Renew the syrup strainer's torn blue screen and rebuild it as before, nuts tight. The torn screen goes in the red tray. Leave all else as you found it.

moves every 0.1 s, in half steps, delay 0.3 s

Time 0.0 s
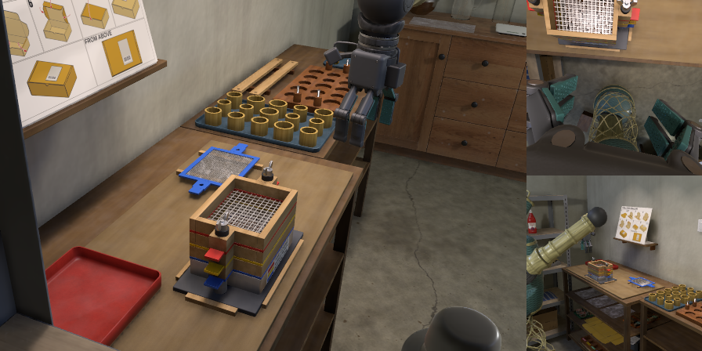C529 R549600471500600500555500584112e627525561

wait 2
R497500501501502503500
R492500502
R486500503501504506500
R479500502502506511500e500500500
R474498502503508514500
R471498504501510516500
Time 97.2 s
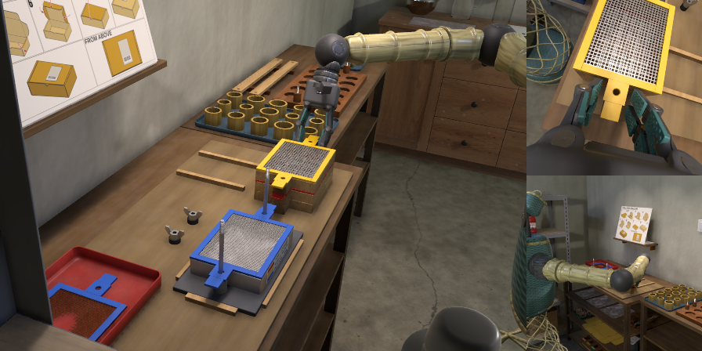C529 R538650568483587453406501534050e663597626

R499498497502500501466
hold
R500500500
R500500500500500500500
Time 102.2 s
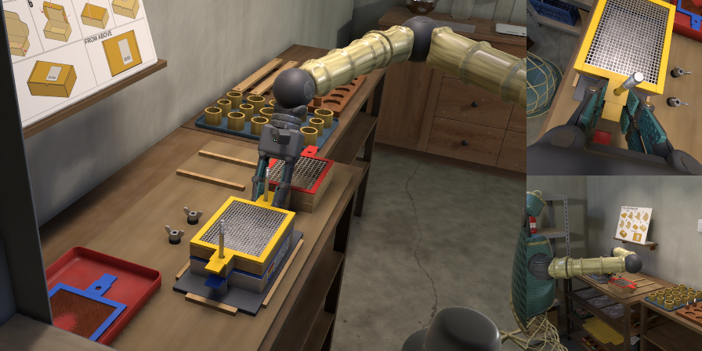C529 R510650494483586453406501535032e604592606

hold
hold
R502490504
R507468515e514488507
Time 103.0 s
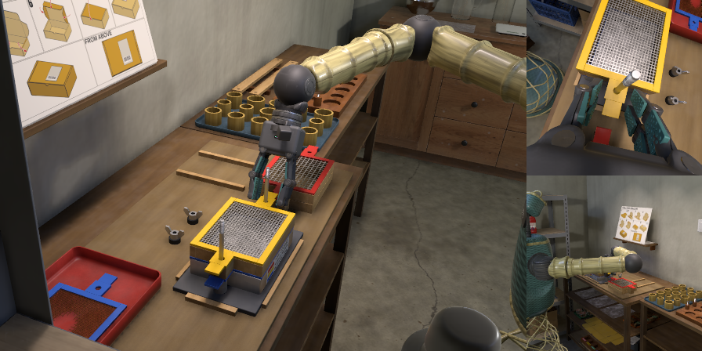C529 R511647495483586453406500535050e606591607

R541494616e602510546
R545502618e604512540
R545502618e600514535
R544498620e597508528
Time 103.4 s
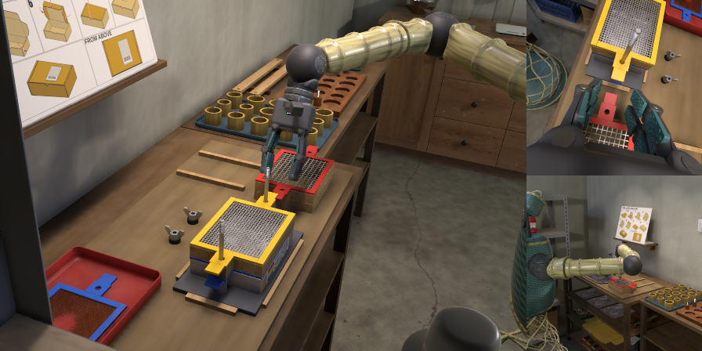C529 R517641513482586453406499535050e622590615

R542498619e593508523
R543504614e584512516
R536506603e574504512
R530518584e558514508
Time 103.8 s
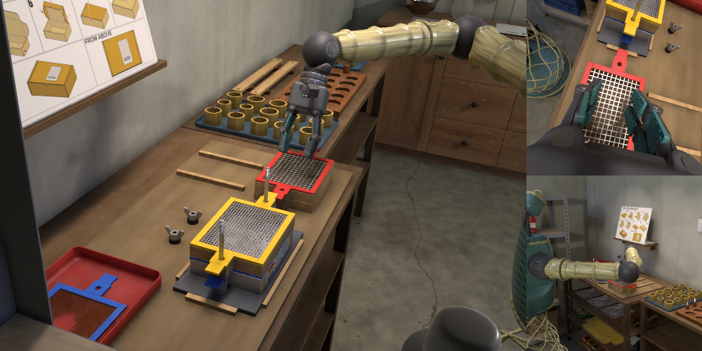C529 R527641540482586453406499535050e644592623

R523522565
R515522542
R509516523
hold
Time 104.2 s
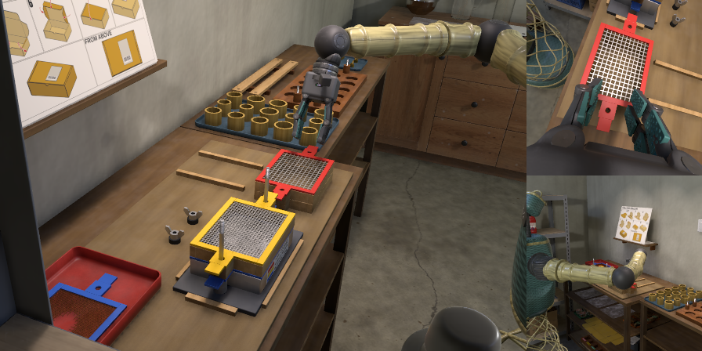C529 R536643562482586453406499535050e661595626

R500500500
hold
hold
R499514497
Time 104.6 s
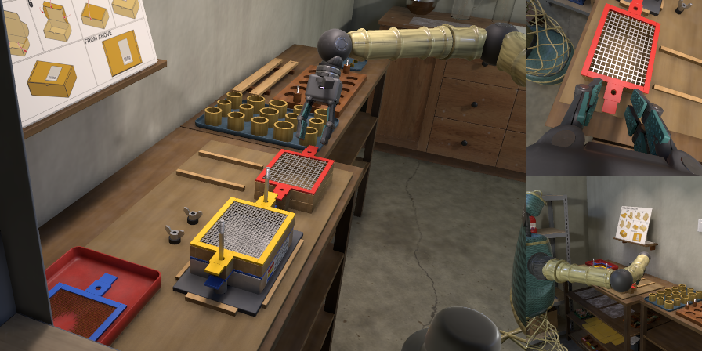C529 R538647569482586453406500535050e665596626

R499530494
R497538493
R499536494
R499530494
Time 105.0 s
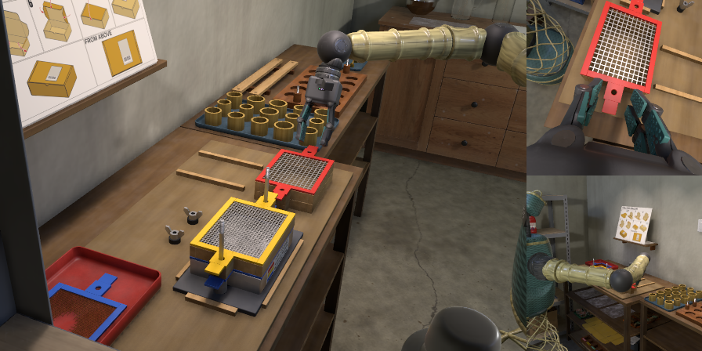C529 R538649569482587453406500535050e665597626

R501522496
R499512497
hold
hold
